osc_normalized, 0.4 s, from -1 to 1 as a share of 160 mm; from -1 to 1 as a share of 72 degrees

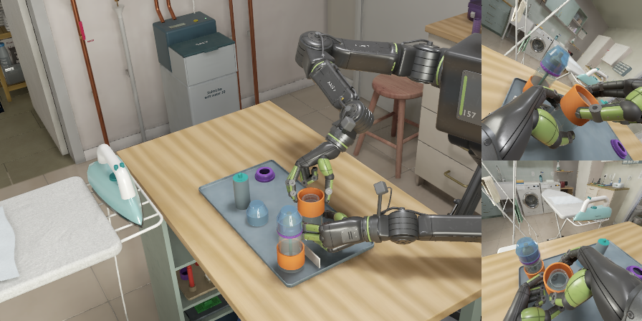R 574 -199 944, 46 33 -82, 58 -82 -1, 56, tips 15 11 124, 23 82 125, 6 82 125, -10 43 56, -22 42 51. L 580 -194 880, -15 -95 -28, -99 16 0, 49, tips 16 -12 124, 24 -76 125, 6 -76 125, -10 -40 63, -21 -40 57. Base. Camera 1434 517 1774, -56 -63 -54, -71 70 -8

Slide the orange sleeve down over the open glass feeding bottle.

[0.006, 0.001, 0.030, 0.005, 0.001, 0.001, 0.14, 0.000, 0.000, 0.000, 0.000, 0.000, 0.000, 0.000, 0.000, 0.000, 0.000, 0.000, 0.000, 0.000, 0.000, 0.000, 0.000, 0.005, 0.001, -0.006, 0.000, -0.001, 0.29, 0.002, -0.014, -0.007, 0.000, 0.020, -0.002, 0.002, 0.020, -0.008, 0.001, 0.000, -0.023, -0.003, 0.000, -0.010, 0.000, 0.000, 0.000]
